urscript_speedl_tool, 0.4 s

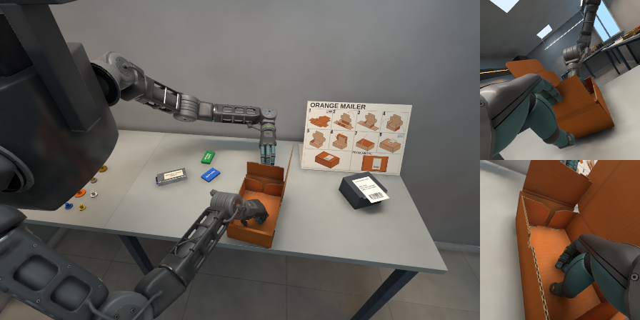R 23 739 514, -3 100 6, 83 -1 55, 30, tips 15 24 125, 21 69 126, 4 69 125, -12 69 121. L 83 648 714, -4 82 -57, 4 57 82, 67, tips 15 -5 125, 22 -88 126, 4 -88 126, -13 -89 122. Base. Camera 1607, -2 66 75, 100 2 0

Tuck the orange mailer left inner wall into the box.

speedl(in_tool([0.000, 0.000, 0.000, 0.00, 0.00, 0.00]), a=5) # right
rq_move(173) # right
set_thumb([-0.001, 0.003, -0.002]) # right
set_index([0.000, 0.000, 0.000]) # right
set_middle([0.000, 0.000, 0.000]) # right
set_ring([0.000, 0.000, 0.000]) # right
speedl(in_tool([0.015, -0.092, 0.083, 0.00, 0.14, 0.26]), a=5) # left
rq_move(74) # left
set_thumb([0.000, 0.000, 0.000]) # left
set_index([0.000, 0.000, 0.000]) # left
set_middle([0.000, 0.000, 0.000]) # left
set_ring([0.000, 0.000, 0.000]) # left
set_base([0.000, 0.000, 0.000])
